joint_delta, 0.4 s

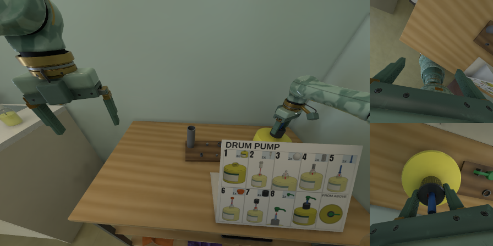R joints 110 75 -108 71 127 -104 20, 462 -588 157, -2 0 -100, -13 99 0, 51. L joints 139 30 -108 97 159 -109 97, 458 129 362, 0 0 -100, 0 -100 0, 110. Torso joints 299. Base. Camera 164 -26 547, 76 -23 -61, -29 -96 0

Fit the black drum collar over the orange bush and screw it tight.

R513500484505494508976495 L500501500500500500500500 B500500500
